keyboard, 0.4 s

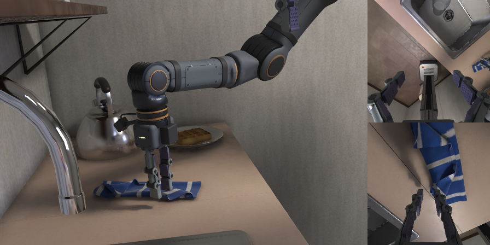R -78 354 808, 1 100 2, 55 -2 84, 27. L 170 36 465, 0 100 0, -76 0 65, 106. Camera 394, -2 26 96, 100 8 0

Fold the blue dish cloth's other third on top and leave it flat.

R> f10 s1
